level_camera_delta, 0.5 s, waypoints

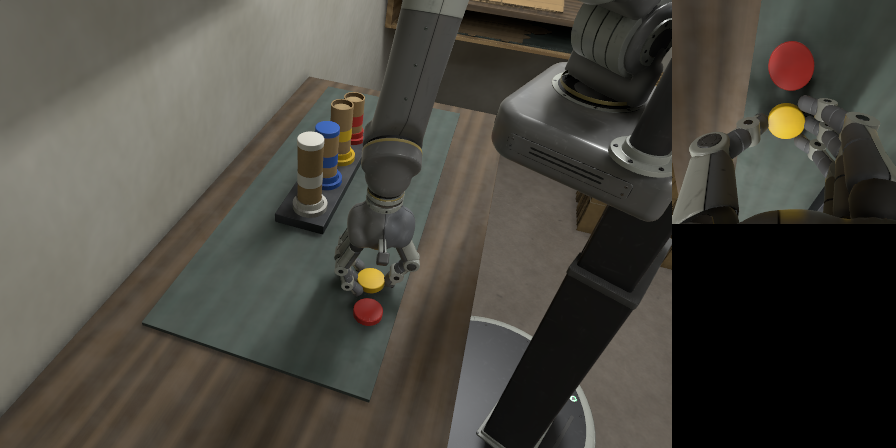R 103 680 617, 0 100 0, -100 0 10, 45, tips 0 -32 175, 30 27 177, 0 37 179, -30 27 177. Base. Camera 720, 3 67 74, 100 -5 0

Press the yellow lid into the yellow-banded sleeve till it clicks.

R500440561500502501484t500528490i500487497m500471492r500488497 B500500500
